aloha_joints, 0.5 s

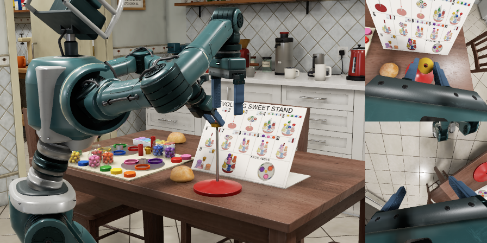R joints 129 76 -97 113 -68 115 -139, 339 -362 370, -1 0 -100, 0 100 0, 110. L joints 101 23 -102 109 55 -93 -72, 520 88 241, 65 25 -72, 35 -94 0, 36. Torso joints 365. Base. Camera -233 -1522 575, 36 92 -18, 93 -37 -2
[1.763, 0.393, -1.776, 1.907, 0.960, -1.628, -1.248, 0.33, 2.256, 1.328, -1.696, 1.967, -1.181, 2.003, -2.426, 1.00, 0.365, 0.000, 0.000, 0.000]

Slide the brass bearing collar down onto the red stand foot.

[1.764, 0.388, -1.804, 1.907, 0.953, -1.609, -1.228, 0.24, 2.258, 1.327, -1.695, 1.965, -1.179, 2.005, -2.426, 1.00, 0.364, 0.000, 0.000, 0.000]
